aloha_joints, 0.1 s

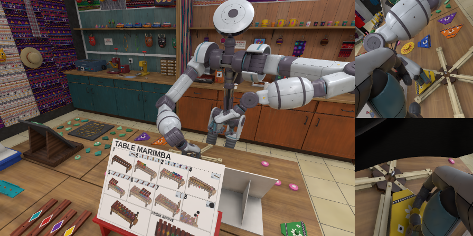R joints 56 13 -64 78 84 -97 -96, 535 88 832, 0 1 -100, -89 46 1, 2, tips 24 41 133, 27 71 135, 9 55 79. L joints 109 76 -123 140 59 -39 24, 424 202 1022, 0 1 -100, -65 76 0, 24, tips 24 -27 133, 25 -89 135, 9 -54 93. Torso joints 560. Base. Camera 1234 590 1536, -68 -60 -43, -66 75 1
[1.908, 1.332, -2.142, 2.438, 1.028, -0.678, 0.417, 0.20, 0.024, -0.027, 0.133, 0.025, -0.089, 0.135, 0.009, -0.054, 0.093, 0.981, 0.234, -1.124, 1.365, 1.468, -1.687, -1.671, 0.02, 0.024, 0.041, 0.133, 0.027, 0.071, 0.135, 0.009, 0.055, 0.079, 0.560, 0.000, 0.000, 0.000]

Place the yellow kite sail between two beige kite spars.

[1.908, 1.332, -2.142, 2.438, 1.027, -0.678, 0.418, 0.20, 0.024, -0.027, 0.133, 0.025, -0.089, 0.136, 0.009, -0.054, 0.093, 0.975, 0.242, -1.120, 1.380, 1.463, -1.674, -1.677, 0.00, 0.025, 0.048, 0.131, 0.028, 0.065, 0.132, 0.009, 0.055, 0.079, 0.560, 0.000, 0.000, 0.000]
